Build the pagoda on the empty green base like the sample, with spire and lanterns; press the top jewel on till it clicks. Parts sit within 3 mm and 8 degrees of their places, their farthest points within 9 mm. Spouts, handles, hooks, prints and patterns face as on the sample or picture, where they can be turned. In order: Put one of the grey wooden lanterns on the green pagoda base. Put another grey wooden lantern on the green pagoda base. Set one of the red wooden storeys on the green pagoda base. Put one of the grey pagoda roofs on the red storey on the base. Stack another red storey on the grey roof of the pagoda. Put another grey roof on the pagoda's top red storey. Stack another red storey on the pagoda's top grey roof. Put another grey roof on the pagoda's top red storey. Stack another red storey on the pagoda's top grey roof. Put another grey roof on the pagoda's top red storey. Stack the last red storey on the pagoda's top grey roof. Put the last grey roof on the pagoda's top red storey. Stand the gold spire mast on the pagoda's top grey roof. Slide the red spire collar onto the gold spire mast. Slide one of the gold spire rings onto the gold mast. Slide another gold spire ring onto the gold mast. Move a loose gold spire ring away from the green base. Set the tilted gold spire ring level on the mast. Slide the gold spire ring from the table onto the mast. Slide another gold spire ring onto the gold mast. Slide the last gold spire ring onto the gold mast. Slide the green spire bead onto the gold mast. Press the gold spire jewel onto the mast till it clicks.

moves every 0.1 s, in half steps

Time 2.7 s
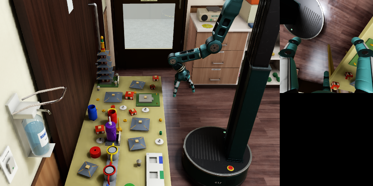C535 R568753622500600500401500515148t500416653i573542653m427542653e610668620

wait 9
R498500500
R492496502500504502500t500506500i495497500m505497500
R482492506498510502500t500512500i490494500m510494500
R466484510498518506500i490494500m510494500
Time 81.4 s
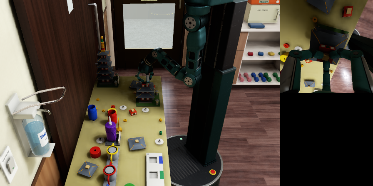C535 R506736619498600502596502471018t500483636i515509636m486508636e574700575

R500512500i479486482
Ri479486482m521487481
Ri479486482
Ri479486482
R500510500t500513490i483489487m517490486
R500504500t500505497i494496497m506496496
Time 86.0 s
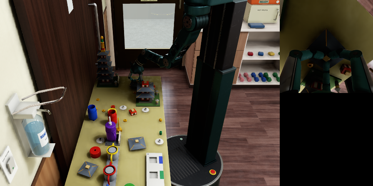C535 R492762664500600500600500504017t500484635i514508636m484509635e546690612

R506420479500484500500t500511492i484491486m518490487
R508404466500482500500t500513491i482490484m520488485
R511398458500484500500t500514489i480489481m522487482
R514398451498486499500t500515488i479488480m523487481
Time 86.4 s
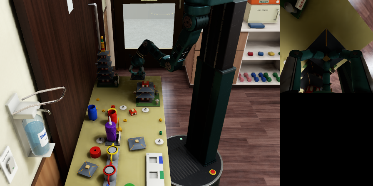C535 R493743657500600501599500515017t500484636i514508636m484509636e549693606

R516404445498490499500
R519412434498492499500
R523424422498492499500
R528442409498492499500
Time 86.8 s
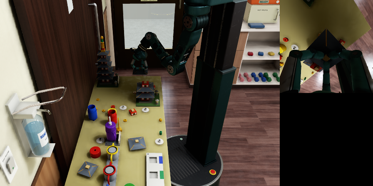C535 R498723641500600501598500522017t500484636i514508636m484509636e552696600

R531464401498494499500
R531486401
R528504411498498499500
R521518438
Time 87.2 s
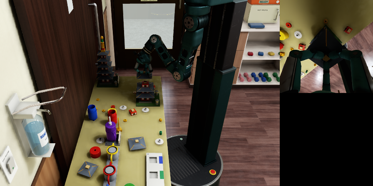C535 R504720623500600501597500524017t500484636i514508636m484509636e560699588

R512522467
R505516486
R501506496
hold
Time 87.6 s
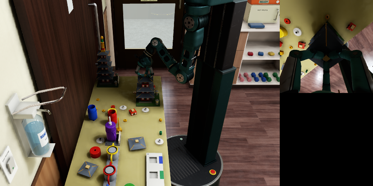C535 R506724619500600500597499525017t500484636i514508636m484509636e564700584

hold
R500506500
R500514500499500502500
R500516500i478489480
R500516500i478489480
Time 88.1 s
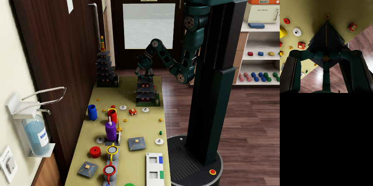C535 R506726619500600500597500525017t500484636i514508636m484509636e565700583

R500514500i478489480
R500514500i478489480
R500516500i478489480
R500516500i478489480
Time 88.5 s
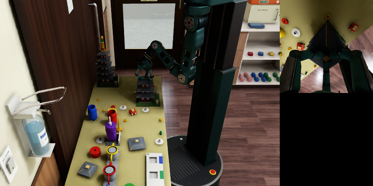C535 R506729619500600500597500525017t500484635i514508636m484509636e566700582

R500516500i478489480
R498514499i478489480
Rt500515489i478489480
Ri478489480
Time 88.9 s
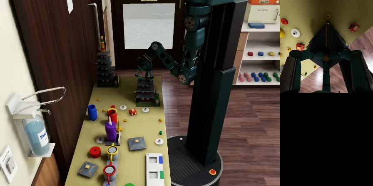C535 R506730619499600500597501525018t500484635i514508636m484509635e566700581

Ri478489480
Ri478490480
Rt500511492i482492486m518489487
R500504500t500504497i493497496m507496496
R500496500t500499500i500500501m500500501
Rt500498500i501501500m499500500
R498494499t500498500i502501500m498501500
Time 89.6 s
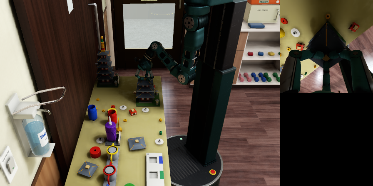C535 R506730619500600500597500525019t500483635i514508637m483510636e566700582

R500484497t500497500i502501499m498501499
R498472493t500494500i506503499m495503499
R488464479i505503500m496502500
R477462458500502500500t500496501m498501501
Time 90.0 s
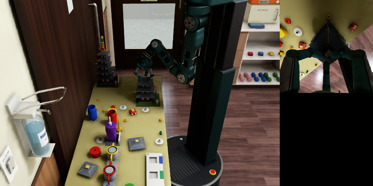C535 R505725616499600500597500525029t500477636i519511636m479512635e565700583

R465472434i502501501
R455486417500504500500
R452510410500504500500
R453534413500504500500
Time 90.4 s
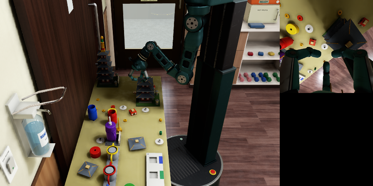C535 R496722600500600501598500522032t500476637i521512636m479512636e563700581

R457556421
R460570430499502502500
R468580446499502502500
R474586461499502502500
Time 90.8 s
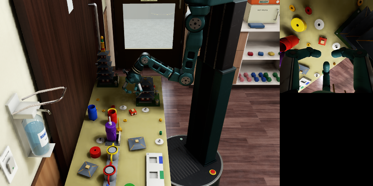C535 R487736585500600501598499521032t500476637i521512636m479512636e566700579

R484590478
R493588492
R498570499
R502544501
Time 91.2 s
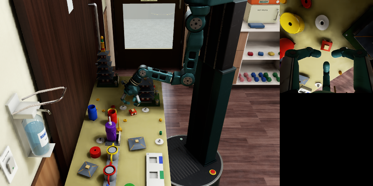C535 R485753582500600500598500520032t500476637i521512636m479512636e567700579

R502520501
hold
R499500502
hold
R500500500
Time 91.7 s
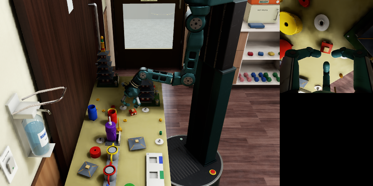C535 R485756582500600500598500520032t500476637i521512636m479512636e568700579

hold
R500506500
R500518500498500499500
R498528499
R498536499
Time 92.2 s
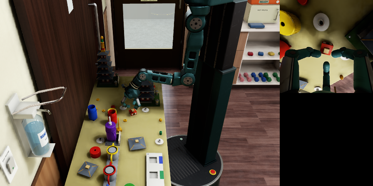C535 R485759582500600500598500520032t500476637i521512636m479512636e567700579

R500536500t500506500i496498500m504498500
R500530500
R500524500i496497500m504498500
R500518500t500504500i496497500m504497500
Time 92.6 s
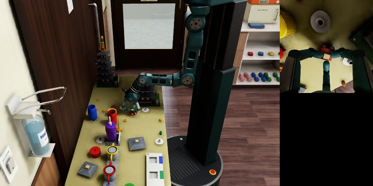C535 R485766582500600500598500520023t500481636i517510636m483510636e567700579

R500510500t500503500i496497500m504498500
R500504500500502500500t500503500i496497500m504497500
Rt500502498i495497497m505497497
Rt500508493i487492489m513492489
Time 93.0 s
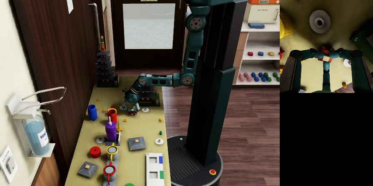C535 R485767582500600500598500519018t500483637i515509637m485509637e567700579

Rt500514488i479488481m521488481
Rt500516488i478487480m522487479
R500492500
R500480500
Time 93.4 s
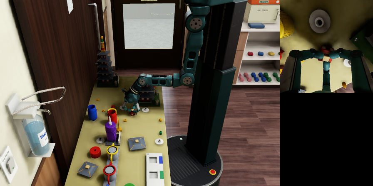C535 R485767582501600499598500519018t500484636i515509636m485509636e567700579

R500458500
R500434500
R502414501500502500500
R505402506501504498500
